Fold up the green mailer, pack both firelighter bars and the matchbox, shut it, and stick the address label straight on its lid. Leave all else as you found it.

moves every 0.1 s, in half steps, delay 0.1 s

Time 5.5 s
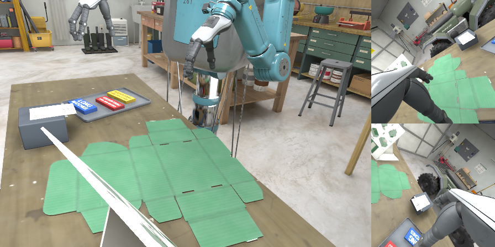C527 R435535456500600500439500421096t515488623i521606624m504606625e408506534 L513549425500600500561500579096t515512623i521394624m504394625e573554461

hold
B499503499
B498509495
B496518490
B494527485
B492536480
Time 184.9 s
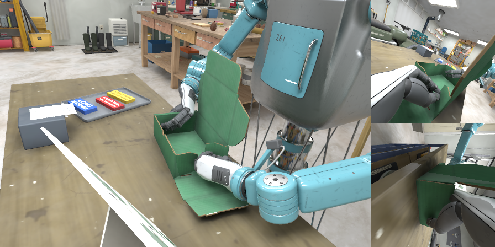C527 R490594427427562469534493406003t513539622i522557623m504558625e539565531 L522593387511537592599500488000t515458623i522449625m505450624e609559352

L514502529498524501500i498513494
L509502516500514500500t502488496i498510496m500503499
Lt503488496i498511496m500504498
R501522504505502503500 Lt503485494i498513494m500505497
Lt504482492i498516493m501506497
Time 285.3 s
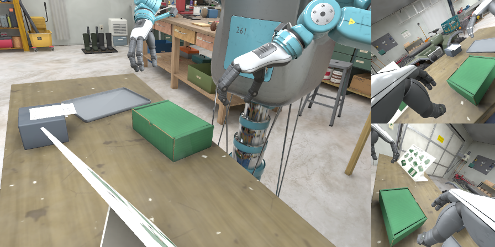C527 R471555448521596482463491407074t515502624i521591625m504591625e453487546 L531555390482597515591511540050t515486624i522421625m504421625e633519377

B519491518
hold
hold
hold
hold
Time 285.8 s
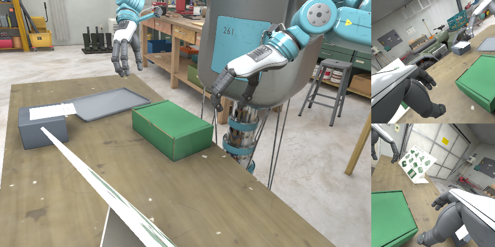C527 R465555439522596484469491405074t515502624i521591625m504591625e441486535 L528555384481597514589511545050t515486624i522421625m504421625e630519377

hold
hold
hold
R507502502501496502500t500506500i500495500m500495500 L494502502498506501500t500495500i500504500m500505500
R511506503501492502500e497512505 L484506502498512501500
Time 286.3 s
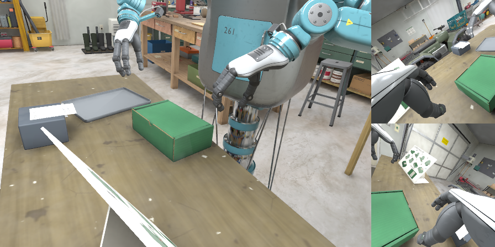C527 R465555439522596484469491405074t515502624i521591625m504591625e441487536 L528555384481597514589511545050t515486624i522421625m504421625e630519377

R520508505499488504500m500495500e496520507 L473510507496522501500t500495500i500504500
R529510509497484505500t500505500i500495500m500495500 L463512510494532502500t500496500i500504500m500505500
R541514512498478507500t500505500i500495500m500495500 L454516513494540502500t500496500
R547518514498474509500i500495500m500495500 L445518513492544502500i500503500m500504500
R554522516499470511500t500505500i500495500m500495500 L444520513492548502500t500496500i500503500m500504500
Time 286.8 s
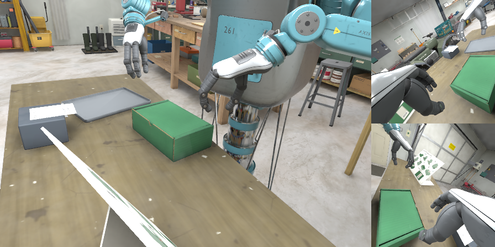C527 R471557441520597485482489402059t515510624i521583625m504583625e440490536 L520557386484598514597513523037t515479624i522427625m504428625e623522376

R559522517499468511500t500504500i500495500m500495500 L444520515492548500500i500503500m500504500
R561522517499466511500t500504500i500495500m500495500 L444520515490548501500t500496500i500503500m500504500
R559522517499466511500t500504500i500495500m500495500 L444520515490550503500t500496500i500503500m500505500
R559522519499466511500t500504500i500495500m500495500e500500469 L442520514490550503500t500496500m500504500
R561522519499466511500t500504500i500495500m500495500 L444520513490548503500t500496500i500503501m500505500
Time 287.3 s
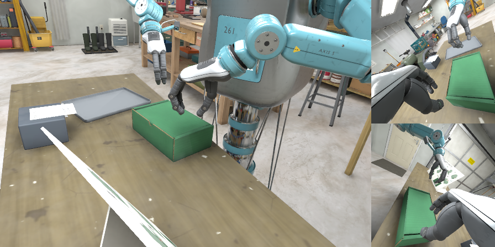C527 R486563446513598489513487402045t515516624i521576626m504576625e440492532 L505563390489599513596514477027t515474624i521431625m505434625e604526375

R556520516499468511500t500504500i500495500m500495500 L444518513490548503500t500496500i500503501m500505500
R552518515498472509500t500504500i500495500m500495500 L446518515492548502500t500496500i500504500m500505500
R541516514498476509500t500504500i500495500m500495500 L450516514492542502500t500496500i500506500m500505500
R534512511500480506500t500504500i500495500m500495500 L459516511492536502500t500496500i500506500m500505500
R525508508501486504500t500504500i500494500m500495500 L471512508494526502500t500496500i500505500m500505500
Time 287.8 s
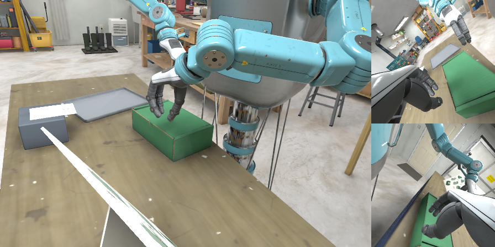C527 R500568450507599490541488409032t515521624i521568626m504568625e440494523 L490568394492599510577512438015t515469624i521436625m505442625e581528379

R516508504501490502500t500504500i500494500m500495500 L481510505496516501500t500496500i500506500m500505500
R509516502t500505500i500494500m500495500 L490514503498508501500t500496500i500506500m500505500
R502524501t500505500i500494500m500495500 L496522501t499496500i500506500
R500536500t500505500i500494500m500495500 L500536500t499496500i500506500
R500544500t500505500i500494500m500495500 L502546499t500496500
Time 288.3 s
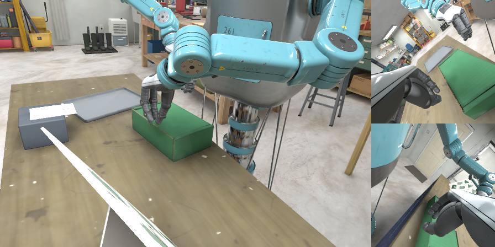C527 R504572451505599491548490413018t515527624i521560626m504561625e440496520 L485572395493599508568511427001t515463624i522445626m505449625e572529383

R499550498t500505500i500494500m500495500 L501550502t500495500
R496548495t500505500i500494500m500494500 L501548504t500496499i499505498m500501499
R498540494t500505500m500494500 L503540503t501487495i498511496m500505498
R499530498t500505500 L501530502t502485494i499511495
R500516500t500505500 L501516502t501492497i500506497m500502499
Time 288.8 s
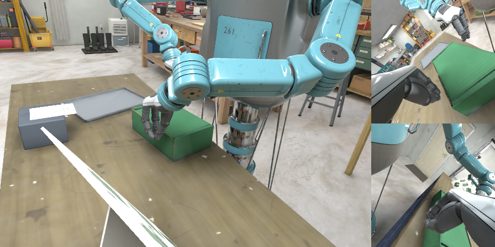C527 R504584450505599491548490413002t516535624i521552626m504553626e440507519 L486584395493599508568511427000t515459624i521450626m504450625e572534385

Rt499505500 Lt501498499i500502499m499500500
Rt499505500 Lt501499499m500499500
Rt500504499i500497499m500499499 Lm500501500
Rt501511496i499492497m500497498 Lm500501500
Rt501512495i499491496m500496498
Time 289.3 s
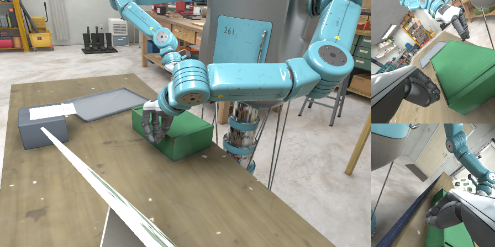C527 R504586450505599491548489413000t515541624i521550626m504550625e440509519 L486586396493599508568511427000t514459624i521449625m504451625e572535386

Rt501507497i499495498m500498499
R500498500t501502499i500498499m501500500 Li500502499
Rm500501500
hold
hold
R486500495m500499500 L513500503500498500500e518498489
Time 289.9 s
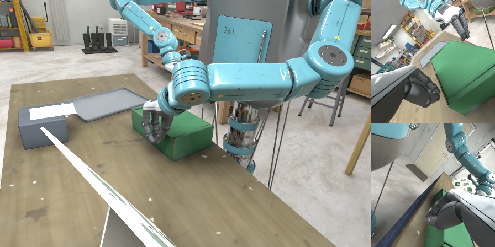C527 R504586450505599491548489413000t515541624i522551625m504550625e440508519 L486586396493599508568511427000t515459624i521449625m504451625e572535386

R469500494500498500500 L529500507500496500500
R458500497e497464505 L542500501500494500500
R450500499500498500500 L549502499500492500500
R445500496501496502500 L552502500500492500500
R444500492 L553500504500492500500
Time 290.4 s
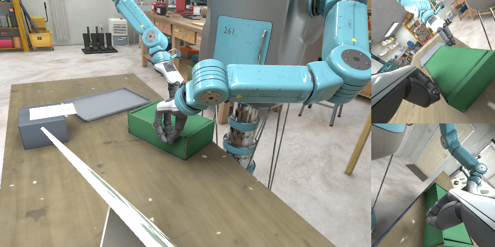C527 R494586450506599491549489414000t515541624i522551625m504548624e440502520 L495586396492599507572510431000t514459624i521450625m504451625e582536382

R447500488500498500500 L552500509500492500500
R450500483500498500500 L547502514502494499500
R460500482500498500500 L538502517502494499500
R469500484500498500500 L529500515
R473500485498498501500 L525500514500496500500
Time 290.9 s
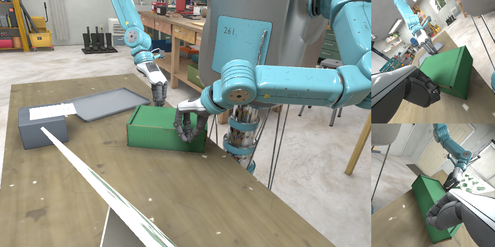C527 R482586446506599491551489415000t515541624i522551625m504548625e441491516 L507586399492599507576511436000t514459624i521450625m504451625e598537380

R474500482e505488480 L524500518500496500500e518500499
R468502475502498501500e504494478 L530500525500494500500e532494497
R464500466502496501500e504498478 L534500534500492500500
R457502458e506506469 L534500540500492500500
R461504455502496501500e508504467 L529502544500492500500
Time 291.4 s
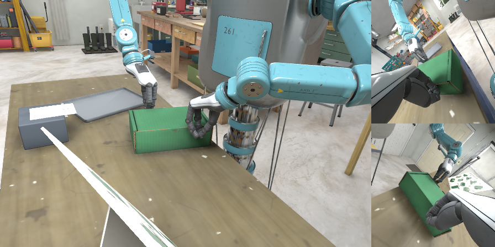C527 R474586440506599490553489416000t515541624i522551625m504549625e442489511 L515586406491599506579511440000t514459624i521450625m504451625e606536379

R470500452 L520500544500492500500
R479500452500498500500 L515500548502492499500
R484500448500498500500 L511500549502492499500
R488502447500496500500 L505502550500492500500
R493500446 L500502554500494500500
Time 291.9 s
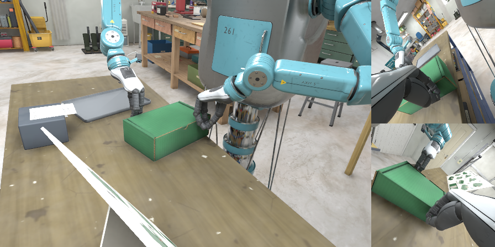C527 R467586427506599491556489418000t515541624i522551625m504548624e445490501 L520586418491599506584511447000t515459624i521449625m504452625e612538380

R498500447500498500500 L495500551499494498500
R504500447500496500500 L489500551500492500500
R510500447e518522460 L482500548500492500500
R517500448500498500500e518522466 L478500548500492500500
R520502451498498501500t500503499i500499499e520520466 L473500545500492500500
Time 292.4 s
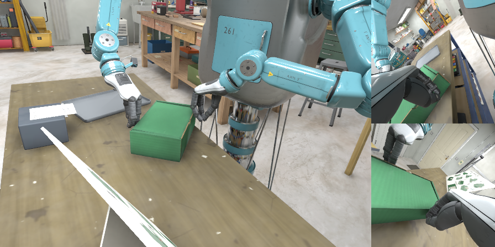C527 R468586412507599492558490419000t515541624i521550625m504549625e450494489 L517586432491599505587510453000t515459624i521449625m504452625e607544384

R525502454498496501500e523514465 L470500541500492500500
R532500456e525512462 L467500538500492500500
R537500461500498500500e523512469 L461500533500494500500t501496500i499503499
R538500465501496502500e521514471 L458500530500494500500
R542500470e520512474 L455500525500492500500
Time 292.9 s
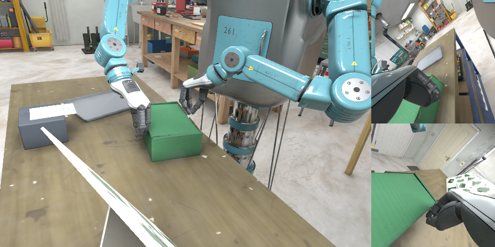C527 R476586401507599492560489421000t515541624i522551625m504549625e456498480 L508586442491599505591510459000t515459624i521449625m504452625e596551390

R545502475500498500500e517512479 L456502520500492500500t501497499i500503499
R542500480e514510482 L459500515498494501500i500503499m500499500
R529498484500498500500e509510489 L472498510498496501500t501498499
R503494489e502508499 L498494509
R484484494e494502508 L516484506501502502500
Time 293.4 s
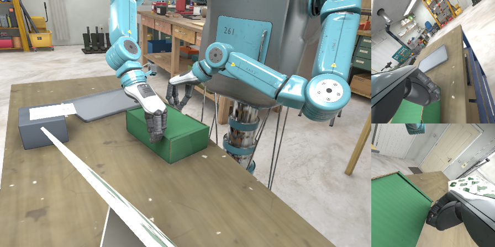C527 R485586395507599492562490423000t515541624i522551625m504549625e460501475 L499586447491600503593510464000t515459624i521449625m504451625e585554396

R484464496e489488513 L516464506
R493450496e488478516 L507450502
R498454499e491478511 L503454503
R498466499 L501466502
R500482500 L500482500
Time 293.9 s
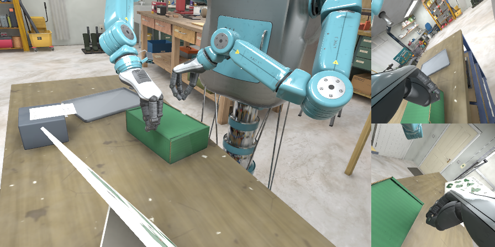C527 R483576394506599492562490422000t515541624i522551625m504549625e458498477 L501576448490599504592511463000t515459624i521449625m504450625e584552394

Ri499497500
hold
R499500498t501503499
hold
hold
Ri500497499e505488496
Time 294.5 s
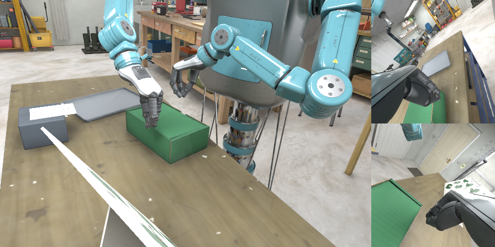C527 R483574394507599492562490422000t515541624i521550626m504549625e458497478 L501575448490599504592511463000t515459624i521449625m504450625e583551394

Rt501503499i500498499
Re510482491
R499500502500502500500 L499498498
R495494512501508496500 L505494488502496499500
R490490525501514489500 L512490474504490501500
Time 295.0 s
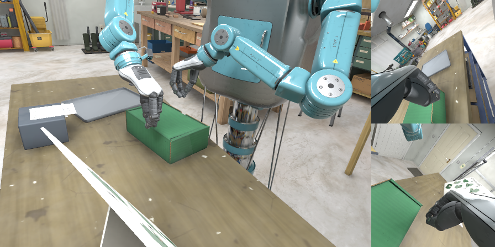C527 R483574394506599492562490422000t515541624i521551625m504549625e459493476 L501575448490599504592511463000t515459624i521449625m504450625e583551394

R482482542503526481500 L520484453507482502500t500498499i500502499
R477476558503538474500 L529476432507476504500
R472472572504544468500 L536472418509472504500
R470470579505548465500 L540468410511470503500
R468470581506550463500 L541468406511468503500
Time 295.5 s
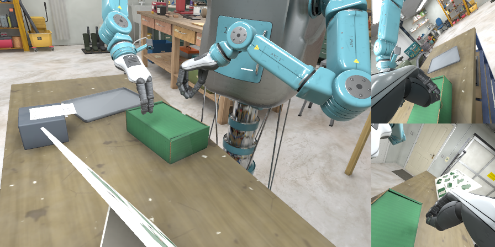C527 R478569406523597490536482408000t515541624i521551625m504549625e449488491 L507570433486599508597515480000t514459624i522449625m504450625e596549388

R470470581506550463500 L542468403512468505500
R470470581505550465500 L541468406510468506500
R470470581505548465500 L541468406509468504500e580452482
R470470581505548465500 L541468406511468503500
R474474578505546465500 L538468411512470505500i500503499
